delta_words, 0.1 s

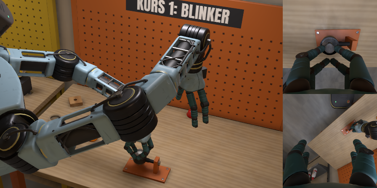R 144 638 908, 0 100 0, -50 0 86, 112, tips 19 -66 131, 19 66 131, -19 66 131, -19 -66 131. L 11 973 1087, 0 100 0, 93 0 -38, 20, tips 19 17 131, 19 -19 131, -19 -7 128, -19 8 128. Base. Camera 1067, 1 55 84, 100 -2 0

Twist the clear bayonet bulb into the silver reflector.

R right 0 L left 3 down 1 away 1 cw 8 close 15t500491497i500515495m500503499r500497499 B500500500
